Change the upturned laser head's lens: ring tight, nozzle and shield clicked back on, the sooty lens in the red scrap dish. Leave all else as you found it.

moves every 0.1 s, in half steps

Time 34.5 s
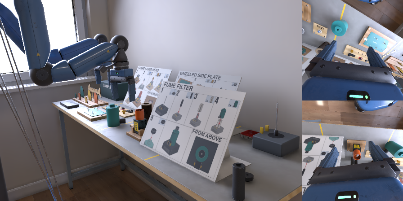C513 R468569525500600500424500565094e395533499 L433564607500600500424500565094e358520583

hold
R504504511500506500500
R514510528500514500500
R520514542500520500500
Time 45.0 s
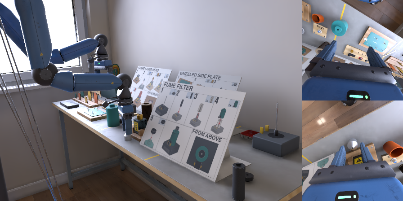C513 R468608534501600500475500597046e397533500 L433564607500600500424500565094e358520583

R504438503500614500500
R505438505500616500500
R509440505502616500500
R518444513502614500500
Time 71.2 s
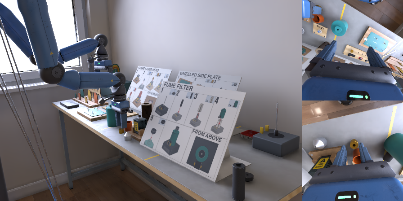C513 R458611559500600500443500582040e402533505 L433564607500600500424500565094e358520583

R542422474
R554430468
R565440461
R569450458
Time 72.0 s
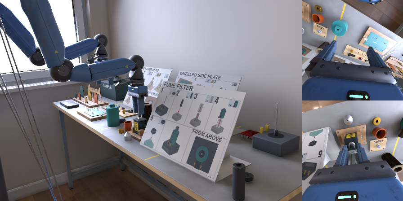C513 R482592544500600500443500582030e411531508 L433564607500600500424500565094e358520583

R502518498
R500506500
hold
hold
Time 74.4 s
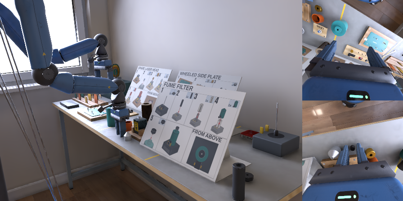C513 R459617545500600500443500582026e397533501 L433564607500600500424500565094e358520583

hold
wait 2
R502474502
R505446509500500498504
R514434526
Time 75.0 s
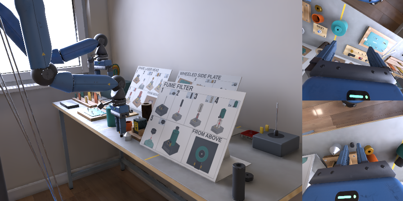C513 R459611546500600500443500582026e396533500 L433564607500600500424500565094e358520583

R526436544
R539458565
R545484578
R548504584
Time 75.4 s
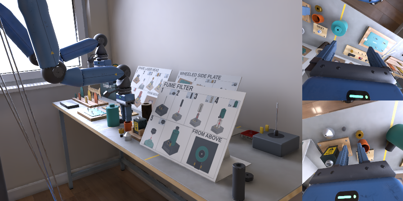C513 R467602559501600500443500582030e406532508 L433564607500600500424500565094e358520583

R546514582
R539518573
R535520562
R527520547
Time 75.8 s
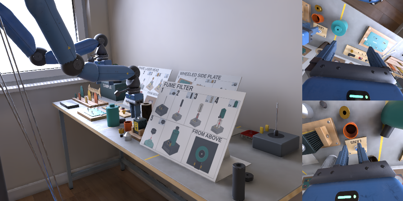C513 R476606575500600500443500582030e420527522 L433564607500600500424500565094e358520583

R519518533
R509514518
R505510509
R502506502
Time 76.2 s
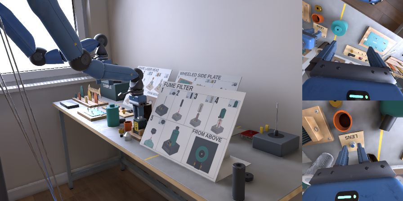C513 R479609580500600500443500582030e425523528 L433564607500600500424500565094e358520583

hold
hold
hold
R500512500
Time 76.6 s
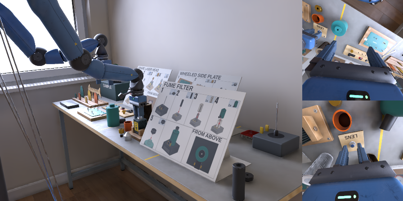C513 R479610580501600500443500582030e425523528 L433564607500600500424500565094e358520583

R500524498
R500522498
R500514498
R500506500
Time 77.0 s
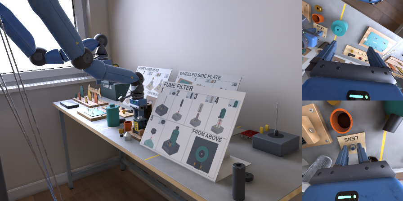C513 R479614580500600500443500582030e426522529 L433564607500600500424500565094e358520583

hold
hold
R498500500500502500480
hold
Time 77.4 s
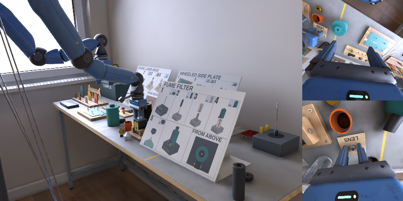C513 R479614580500600500444500583030e426522529 L433564607500600500424500565094e358520583

hold
R500500500
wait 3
R500500500500500500497
R500500500500500500497
R500500500500500500497
R500500500500500500497
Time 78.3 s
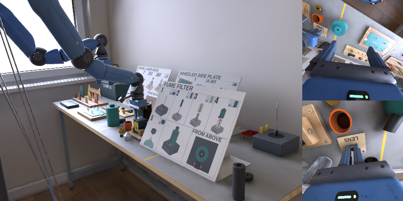C513 R479615580500600500444500583013e426522530 L433564607500600500424500565094e358520583

R500500500500500500506
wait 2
R501472492
R501444480
R502432458
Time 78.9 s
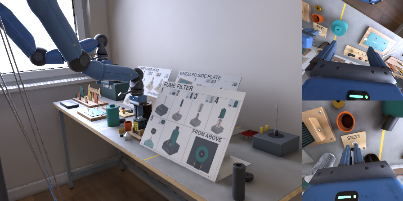C513 R479607577501600500444500583013e423524526 L433564607500600500424500565094e358520583

R506432434
R507440416
R508450408
R508462408
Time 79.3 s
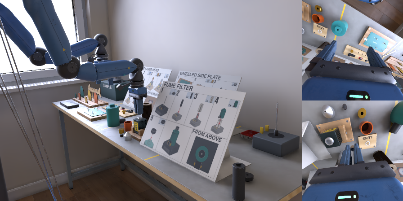C513 R481594559501600501444500583013e416529514 L433564607500600500424500565094e358520583

R509470416
R506480432
R504490448
R501502466
